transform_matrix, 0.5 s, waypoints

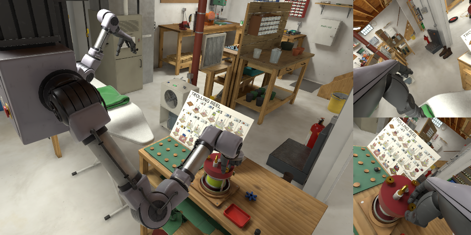R 515 -419 157, -1 -1 -100, 95 32 -1, 19, tips 16 31 124, 22 63 125, 5 66 125, -11 41 61, -27 38 55. L 593 424 415, 0 0 -100, -100 0 0, 96, tips 15 12 123, 26 -105 124, 5 -106 125, -16 -106 122, -40 -102 103. Base. Camera -148 -771 805, 61 60 -51, 73 -68 7
right matrix: -0.321 0.947 -0.007 0.515 0.947 0.321 -0.014 -0.419 -0.011 -0.011 -1.000 0.157; gripper: 0.019; thumb: 0.016 0.031 0.124; index: 0.022 0.063 0.125; middle: 0.005 0.066 0.125; ring: -0.011 0.041 0.061; little: -0.027 0.038 0.055
left matrix: 0.000 -1.000 -0.001 0.593 -1.000 0.000 -0.001 0.424 0.001 0.001 -1.000 0.415; gripper: 0.096; thumb: 0.015 0.012 0.123; index: 0.026 -0.105 0.124; middle: 0.005 -0.106 0.125; ring: -0.016 -0.106 0.122; little: -0.040 -0.102 0.103
base: 0.000 0.000 0.000

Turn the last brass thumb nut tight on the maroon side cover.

right matrix: -0.733 0.680 0.000 0.515 0.680 0.733 0.003 -0.419 0.002 0.002 -1.000 0.158; gripper: 0.000; thumb: 0.017 0.048 0.118; index: 0.021 0.055 0.122; middle: 0.005 0.058 0.122; ring: -0.011 0.040 0.063; little: -0.027 0.037 0.057
left matrix: 0.000 -1.000 0.000 0.592 -1.000 0.000 0.000 0.425 0.000 0.000 -1.000 0.415
